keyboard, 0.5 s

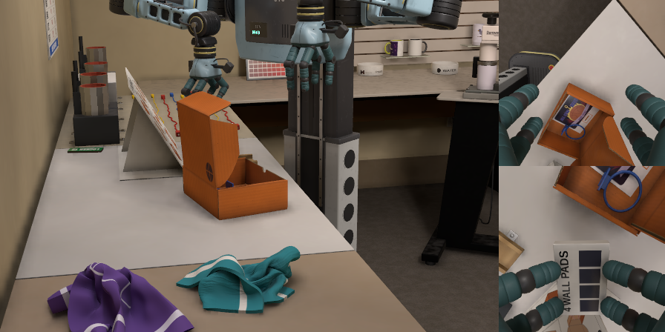R -122 362 1958, 0 100 0, -59 0 -81, 31, tips 19 -24 109, 19 24 109, -19 24 109, -19 -24 109. L 130 247 1623, 0 100 0, -60 0 -80, 81, tips 19 49 131, 19 -48 131, -19 -48 131, -19 48 131. Base. Camera 575, 0 26 97, 100 2 0

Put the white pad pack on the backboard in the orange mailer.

R> d73 f27 s32 q21 x15 index 0 -1 -1 L> x1
